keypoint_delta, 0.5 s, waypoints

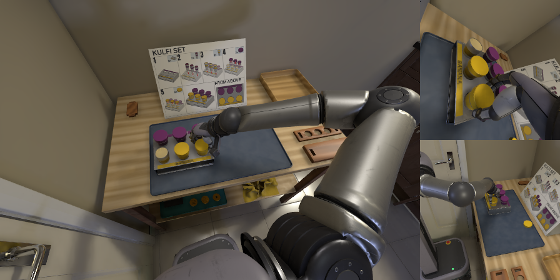R -30 518 342, 0 100 0, -84 0 54, 50, tips 13 5 104, 20 68 105, 5 67 105, -9 36 47. Base. Head -19 55. Camera 1425, 0 82 57, 100 0 0

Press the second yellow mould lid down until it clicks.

R485473509490509506456485528t500493500i500513500m500514500r500497505 E501500
